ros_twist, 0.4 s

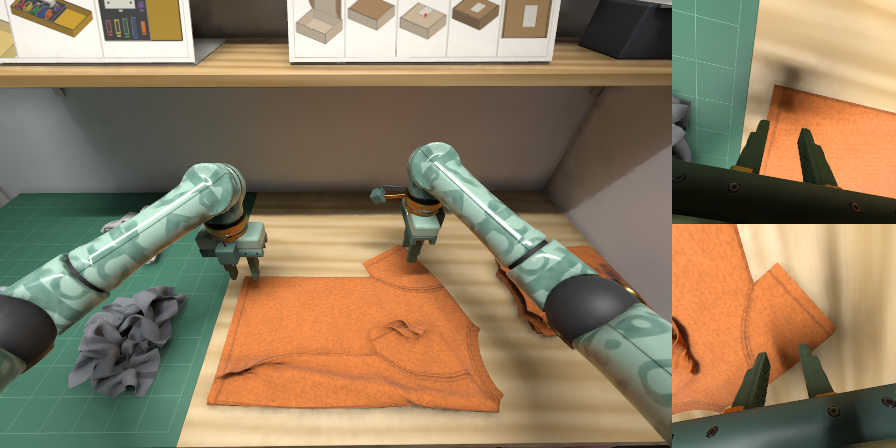R 594 -161 849, -1 1 -100, 100 1 -1, 34. L 532 187 847, -2 0 -100, 0 -100 0, 34. Base. Head 0 43. Camera 175 0 1316, 73 0 -68, 0 -100 0

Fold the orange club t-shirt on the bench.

right_twist: {linear: {x: 0.100, y: 0.000, z: -0.080}, angular: {x: 0.00, y: 0.00, z: 0.00}}
right_gripper: {position: 0.034}
left_twist: {linear: {x: 0.075, y: 0.003, z: -0.078}, angular: {x: 0.00, y: 0.00, z: 0.00}}
left_gripper: {position: 0.034}
cmd_vel: {linear: {x: 0.000, y: 0.000}, angular: {z: 0.000}}
head: {pan: 0.00, tilt: 0.00}
